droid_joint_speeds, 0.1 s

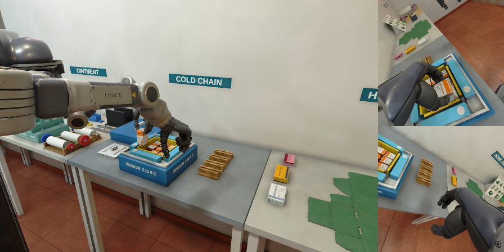R joints 105 96 -98 119 80 -44 19, 384 -390 252, 0 0 -100, 100 1 0, 47, tips 15 16 124, 23 78 125, 7 78 125, -10 40 66, -21 39 59. L joints 2 41 -29 82 51 -94 -29, 468 -33 194, -18 -4 -98, -31 95 1, 33, tips 15 -23 124, 24 -71 125, 7 -71 125, -10 -42 56, -22 -42 51. Torso joints 707. Base. Camera -9 -896 589, 62 69 -36, 74 -67 0

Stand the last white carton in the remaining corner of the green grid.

[0.00, 0.00, 0.00, 0.00, 0.00, 0.00, 0.01, 0.51, 0.000, 0.000, 0.000, 0.000, 0.000, 0.000, 0.000, 0.000, 0.000, 0.000, 0.000, 0.000, 0.000, 0.000, 0.000, -0.08, 0.10, 0.00, -0.21, 0.02, 0.08, -0.06, 0.81, 0.000, 0.000, 0.000, 0.000, 0.000, 0.000, 0.000, 0.000, 0.000, 0.000, 0.000, 0.000, 0.000, 0.000, 0.000, 0.000, 0.000, 0.000, 0.00]
